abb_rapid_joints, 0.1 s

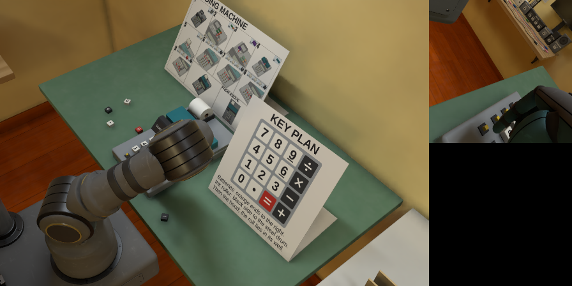R joints 41 50 57 127 -8 29 -95, 321 166 77, 0 0 -100, -31 95 0, 11, tips 13 22 104, 13 57 106, 5 36 61. Torso joints 586. Base. Camera -51 -571 1101, 41 52 -75, 79 -61 1
MoveAbsJ [41.3,50.0,56.8,126.9,-8.0,29.0,-94.6], vmax, fine, tool0;
g_MoveTo 11.3;
Set_thumb [12.5,22.5,104.3];
Set_index [12.7,56.5,105.7];
Set_middle [5.4,36.3,61.1];
Set_torso [585.5];
Set_base [0.0,0.0,0.0];

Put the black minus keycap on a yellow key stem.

MoveAbsJ [49.8,52.7,55.6,126.0,-17.2,45.1,-111.3], vmax, fine, tool0;
g_MoveTo 15.7;
Set_thumb [12.5,19.6,104.3];
Set_index [12.3,59.2,105.8];
Set_middle [5.4,36.2,62.7];
Set_base [-0.1,0.0,0.0];
